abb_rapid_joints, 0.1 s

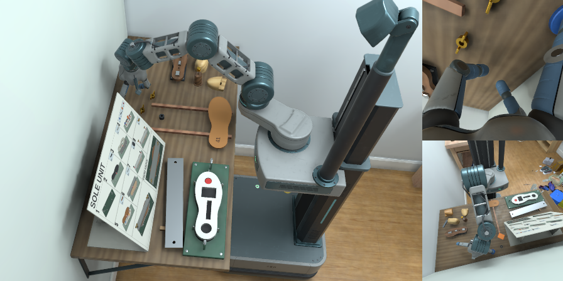R joints 31 -32 41 82 33 51 -2, 657 -207 42, 2 -34 -94, 92 -37 15, 25, tips 0 -22 158, 126 0 136, 0 22 158, -124 0 138. Torso joints 572. Base. Camera 364 986 1357, -1 -58 -81, -100 -7 7
MoveAbsJ [31.4,-32.3,41.2,81.9,32.7,51.4,-2.3], vmax, fine, tool0;
g_MoveTo 25.4;
Set_thumb [0.0,-22.3,157.8];
Set_index [125.9,0.0,136.3];
Set_middle [0.0,22.1,157.7];
Set_ring [-124.0,0.0,137.9];
Set_torso [572.3];
Set_base [0.0,0.0,0.0];

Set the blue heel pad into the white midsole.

MoveAbsJ [32.1,-33.5,41.6,81.6,33.4,51.4,-2.5], vmax, fine, tool0;
g_MoveTo 25.7;
Set_thumb [0.0,-23.0,157.8];
Set_index [125.2,0.0,137.0];
Set_middle [0.0,22.2,157.7];
Set_ring [-123.1,0.0,138.5];
